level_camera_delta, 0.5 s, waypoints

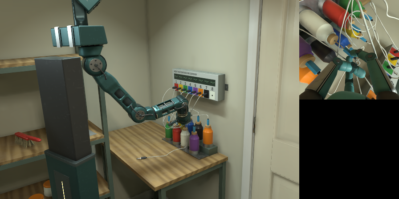R 202 541 1555, 20 43 88, 6 -90 43, 19, tips 0 29 106, 10 6 152, -10 6 152. Base. Camera 755, -1 25 97, 100 5 0

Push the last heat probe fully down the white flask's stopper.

R500514500500500500501t500500500i479488485m521488485 B500500500
